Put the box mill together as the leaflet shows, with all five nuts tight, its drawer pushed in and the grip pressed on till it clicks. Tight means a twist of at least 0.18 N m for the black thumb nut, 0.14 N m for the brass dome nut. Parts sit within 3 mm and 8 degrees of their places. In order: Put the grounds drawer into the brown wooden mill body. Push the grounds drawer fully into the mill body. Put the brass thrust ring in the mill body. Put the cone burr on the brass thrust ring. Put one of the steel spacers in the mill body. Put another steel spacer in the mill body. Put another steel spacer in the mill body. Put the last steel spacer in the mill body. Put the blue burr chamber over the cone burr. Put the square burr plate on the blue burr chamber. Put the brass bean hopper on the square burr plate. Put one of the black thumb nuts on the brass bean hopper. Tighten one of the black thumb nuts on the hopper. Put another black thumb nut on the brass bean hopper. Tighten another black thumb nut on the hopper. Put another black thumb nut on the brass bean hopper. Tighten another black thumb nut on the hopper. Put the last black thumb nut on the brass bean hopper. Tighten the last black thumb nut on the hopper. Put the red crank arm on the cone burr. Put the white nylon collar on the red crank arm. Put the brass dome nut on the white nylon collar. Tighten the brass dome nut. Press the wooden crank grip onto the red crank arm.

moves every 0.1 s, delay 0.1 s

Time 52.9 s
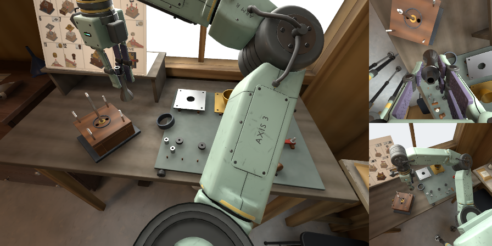C548 R451558344501600499543500590026e528528319

R451477497501495501500e448498514
R456483497500495501500
R470495497
R484507498501498500500
R495509500
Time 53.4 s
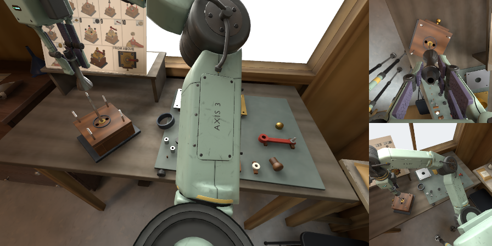C548 R430550343501600500536500593026e509527323

R499504500
hold
hold
R500502501499501500500
R500505501
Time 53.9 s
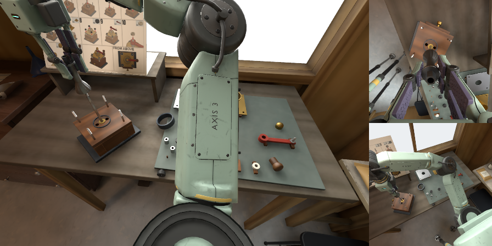C548 R429552343501600500536500593026e509528323

R501507500500501500500
R501507500
R500507500
R500506500
R500504500
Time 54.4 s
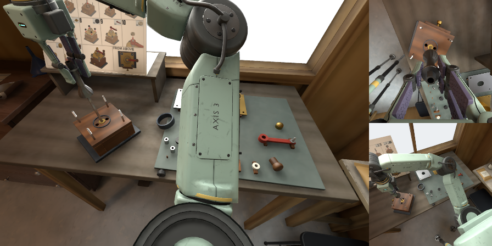C548 R429556343501600500537500593026e510529324

hold
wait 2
R500500499
hold
R500501500
R500502500
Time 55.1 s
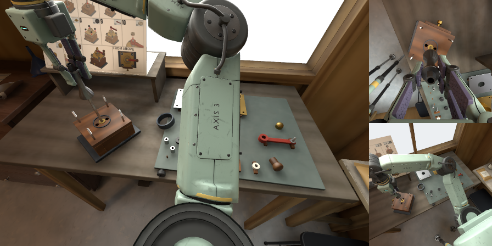C548 R429557343501600500537500593026e511529324

R500503500
R500502500
R500501500
hold
hold
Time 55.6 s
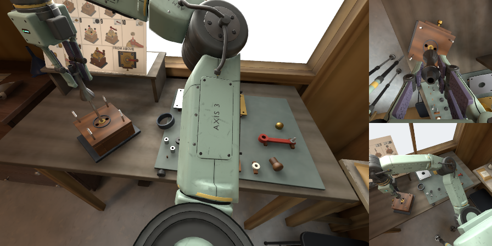C548 R429558343501600500537500593026e511530325

hold
R500505500
R500511500
R500516500
R500518500
R500519500
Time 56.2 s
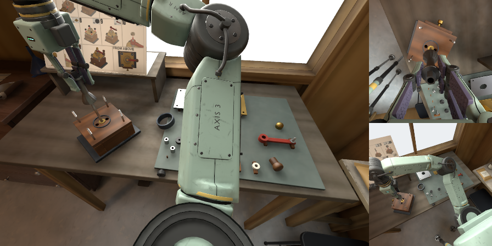C548 R429563343501600500537500593026e512532326

R500520500
R500519500
R500519500
R500519500
R500520500
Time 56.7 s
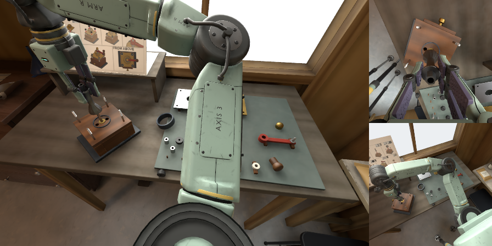C548 R429574343501600500537500593026e515537328

R500519500
R500518499
R500514500
R500511500500500500516
R500506500
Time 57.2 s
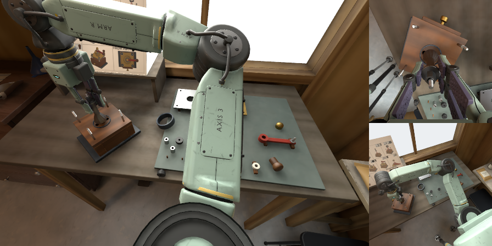C548 R429583343501600500537500593026e516541329

hold
hold
hold
hold
R500493500
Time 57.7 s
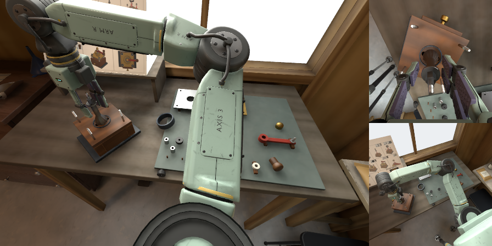C548 R429584343501600500537500593042e516541330

R500485500
R500471500
R501462499
R504461499
R509468498500499500490
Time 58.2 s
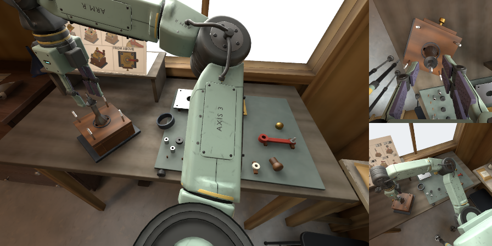C548 R430570342500600500537500593042e515534327

R516482498500498500500
R523496496500498500500
R531512495500497500500
R537524494499496500500
R539531493499495500500
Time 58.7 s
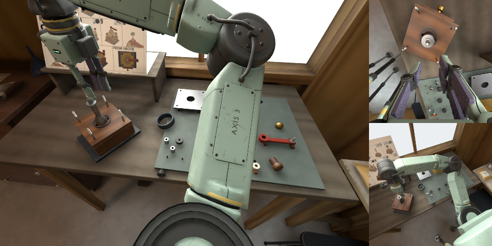C548 R443570340500600500532500595032e528536324

R540533493500495500500
R540533493500496499500e541526493
R541533493499496499500
R541533493499495500500
R541534492500495500500e542512474
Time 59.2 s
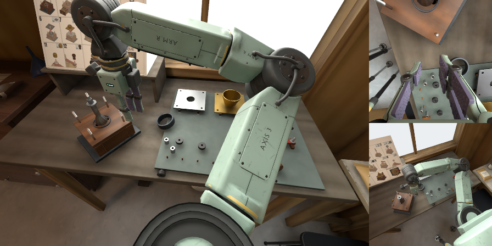C548 R464587336500600500524500597032e550550319

R541534492500496500500e540508470
R540533493499496499500
R533532494499496500500
R525531496
R512518498500499499500
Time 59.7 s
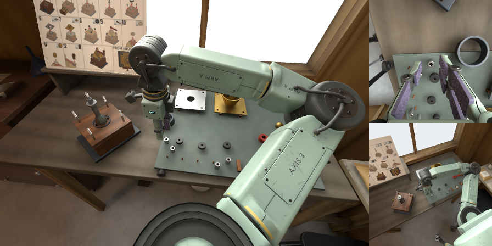C548 R482605333499600500517500599032e568559306

R504506499
hold
R500500500500500500500
hold
R500505500
R500511500
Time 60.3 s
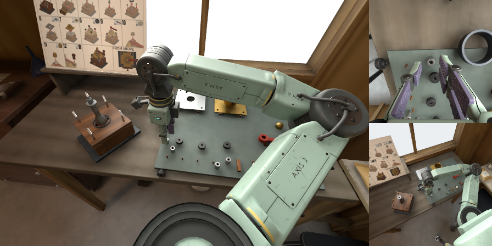C548 R483607333500600500517500599032e569560306

R500514500
R499513501
R499507500
R500503500
hold
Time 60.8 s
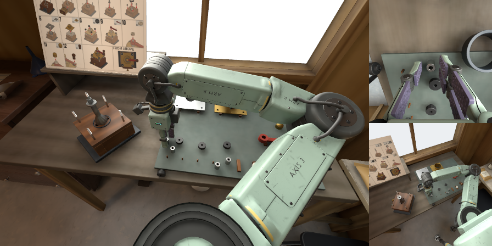C548 R483612333500600500517500599032e569562306

hold
R500500500500500500468
hold
hold
hold
hold
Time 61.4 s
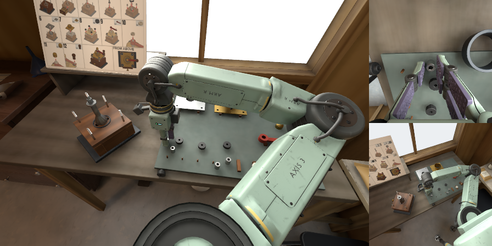C548 R483612333500600500517500599014e569562306

hold
hold
hold
hold
hold
R497483500
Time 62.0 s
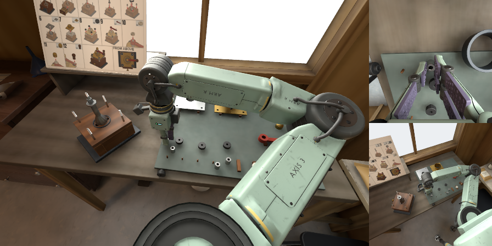C548 R483612333500600500517500599013e569562306

R493466499
R480461497
R467465495
R456469494
R451470492
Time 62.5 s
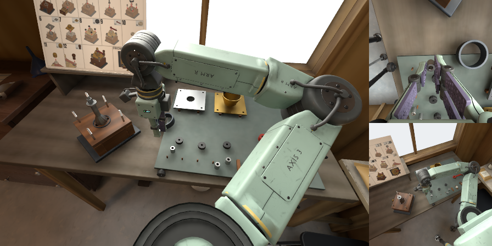C548 R473596331500600500517500599013e558550313

R449471492
R450472492
R450472492
R449472492
R451474494e450491515
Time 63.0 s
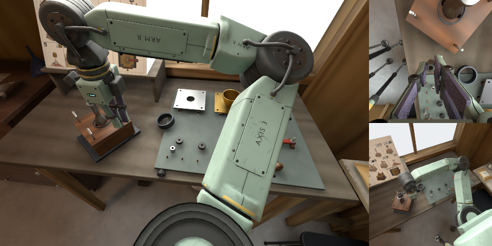C548 R447581327501600500517500599013e532536322

R451476497e448500517
R453484506e451501513
R455492516
R458502527
R463510534
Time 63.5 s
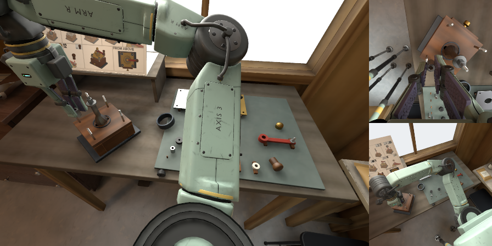C548 R420572332501600499517501599013e507536328

R471517532
R481519523
R491513513
hold
R500501501
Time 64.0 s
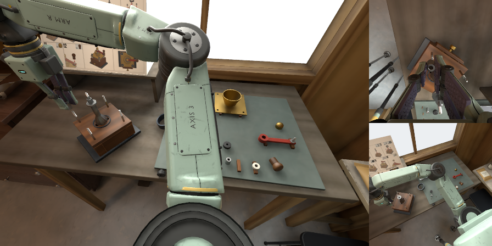C548 R411579342500600499517500599013e498539330

hold
hold
R500503500
R500506500
R500507501
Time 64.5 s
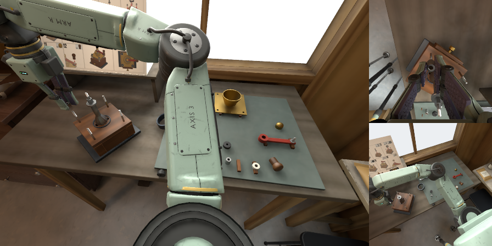C548 R411580342500600500517500599013e498540331

R500508501
R500508500
R500507500
R500504500
hold
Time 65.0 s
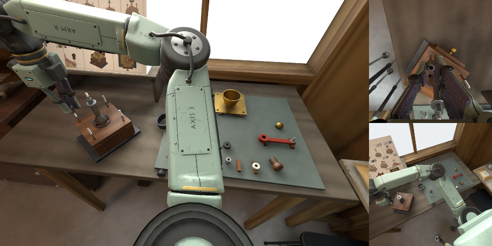C548 R411584342500600500517500599013e498542331

hold
hold
R500504500
R500508500
R500511500
R500511500
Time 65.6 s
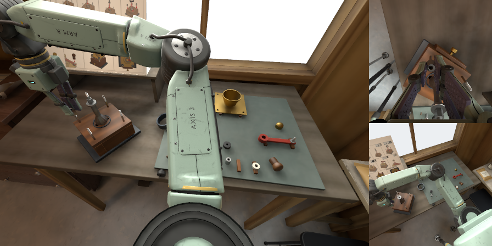C548 R411586342500600500517500599013e499543332

R500515500
R500519500
R500517500
R500512500500500500514
R500506500
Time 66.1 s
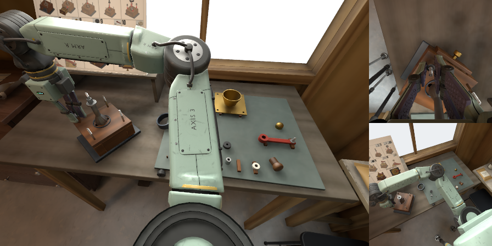C548 R411594342500600500517500599014e500546333

hold
hold
hold
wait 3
R500491500
R500481500
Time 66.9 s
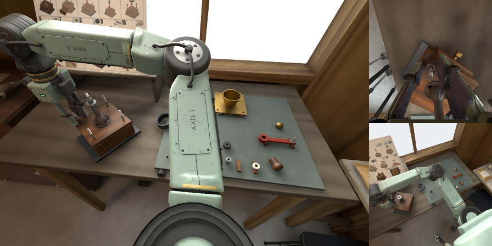C548 R411595342500600500517500599028e499546333

R501468497500501500500
R503460494500504500504
R507461484500509500500
R511468475500514500500
R516479464500519500500e515488494
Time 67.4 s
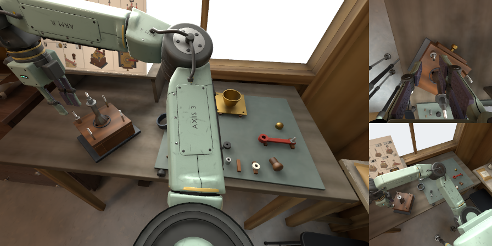C548 R413576336500600500528500596032e501536329

R521486458500524500500e519496497
R525494461500526500500e524494495
R530499467499527499500e527497496
R534506478499526499500e531507500
R538512488499526500500e538509498
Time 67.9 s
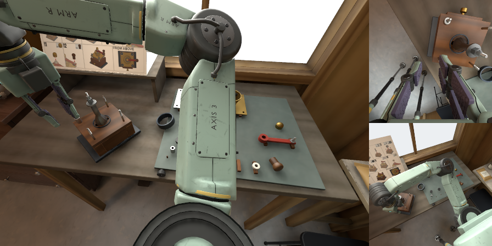C548 R425572319500600501564500577032e514535327

R544518497499527500500
R547522503499527500500
R548524506499526499500
R549525507499527499500
R548524507499526500500
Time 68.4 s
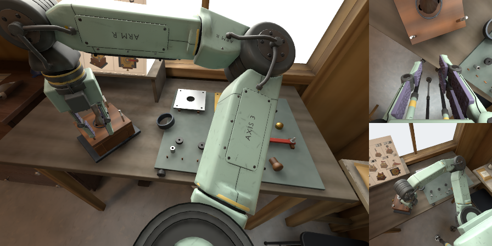C548 R449583318500600500592500539032e540538320

R548524507500527500500
R548524506500526499500e545512472
R548524506499526499500
R548524507499526499500
R546524507500525499500
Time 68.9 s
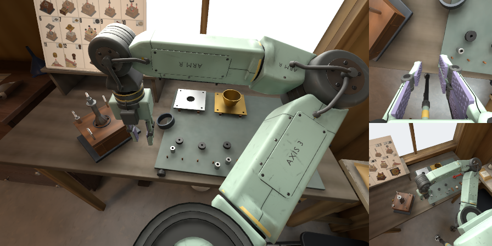C548 R474596322499600500600501491032e565545304

R538525505500521499500
R529525504500516500500
R515515502500508500500
hold
R500500500
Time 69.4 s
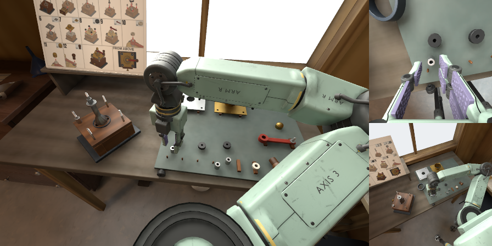C548 R489606324499600499593500463032e574549293

hold
R500501500
R500505500
R500511500
R500514500
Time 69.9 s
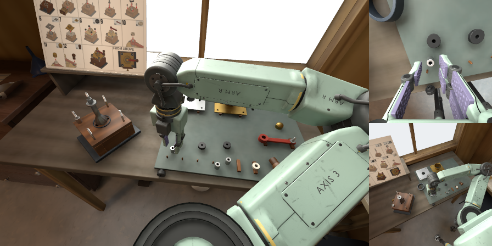C548 R489608324500600500593500464032e574549294

R500513500
hold
R500503500
hold
hold
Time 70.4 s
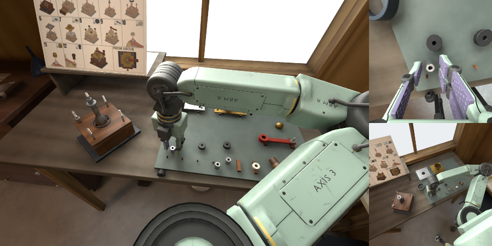C548 R489612324500600500593500464032e574551294

R500499500500500500468
hold
R500500500
hold
hold
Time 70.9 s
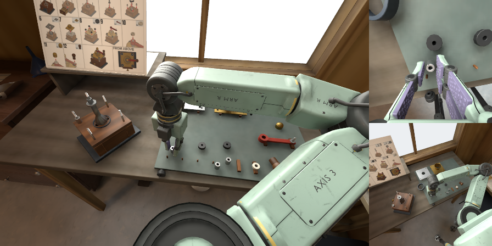C548 R489612324500600500593500464014e574551294

hold
hold
hold
hold
hold
R487486500500493500500e491497512
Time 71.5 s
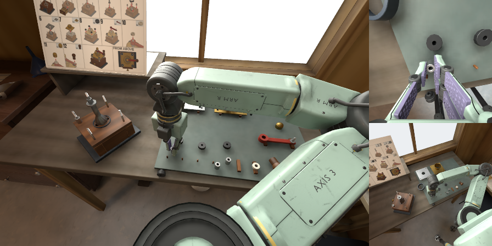C548 R489612324500600500593500464013e574551294

R473473500500484500500e480491524
R463469500500478499500e470487533
R458471501500475500500
R455471501500472500500
R455473500500472501500
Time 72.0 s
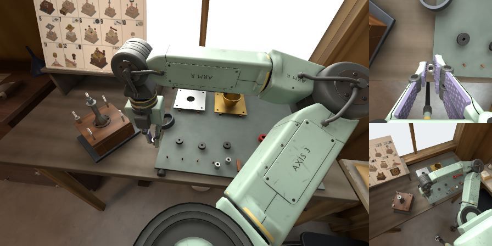C548 R470597324501600500600500502013e559545310

R455473500500473501500
R454472500500473501500
R456473500500473500500
R456473500500473500500
R456473500500473501500e452496519
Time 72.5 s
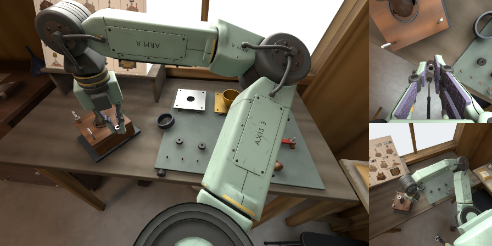C548 R447583324501600499587500550013e535540323

R457475500501474501500e453497515
R463483500501478500500
R472494500500483500500
R483505500500489501500
R493513501
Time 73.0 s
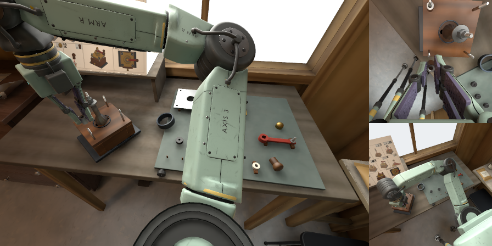C548 R430576324501600499564500577013e516539329

R499510500
R500504500500500500500
hold
R500500500
hold
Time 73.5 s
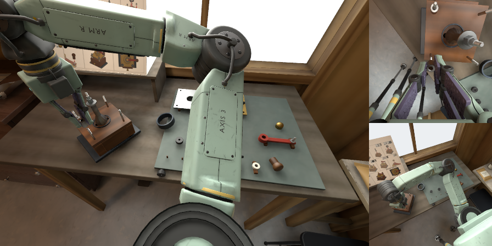C548 R429579324500600500563500578013e517541329

R500503500
R500506500
R500507500
R500507500
R500508500
R500507500
